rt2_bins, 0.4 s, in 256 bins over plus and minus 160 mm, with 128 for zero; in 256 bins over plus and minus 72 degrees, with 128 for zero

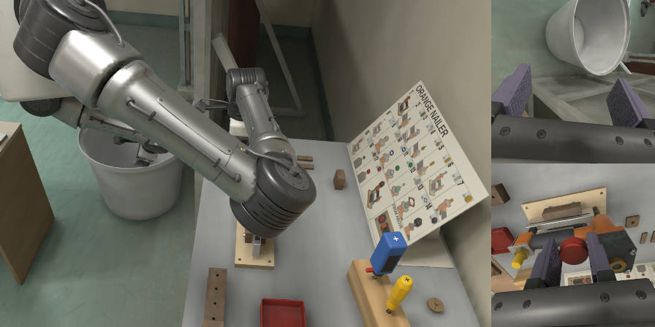R 361 -136 263, 0 0 -100, 35 94 0, 33. L 161 235 -11, -25 65 -72, 38 75 54, 94. Base. Camera 93 -829 891, 28 68 -67, 95 -31 8

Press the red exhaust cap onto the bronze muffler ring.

0 176 152 132 128 128 128 255 128 128 128 128 128 128 0 128 128 128
